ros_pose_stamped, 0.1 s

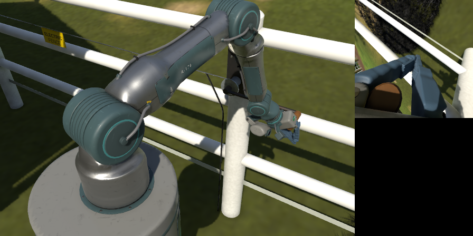R 677 294 918, 64 -5 -76, -60 59 -54, 0. Camera 99 -524 1736, 13 78 -61, 98 -19 -4
pose: {position: {x: 0.6769, y: 0.2942, z: 0.9178}, orientation: {x: -0.416, y: 0.842, z: -0.177, w: 0.294}}
gripper: {position: 0.0000}

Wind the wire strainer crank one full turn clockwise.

pose: {position: {x: 0.6697, y: 0.2991, z: 0.8737}, orientation: {x: -0.416, y: 0.843, z: -0.174, w: 0.295}}
gripper: {position: 0.0006}
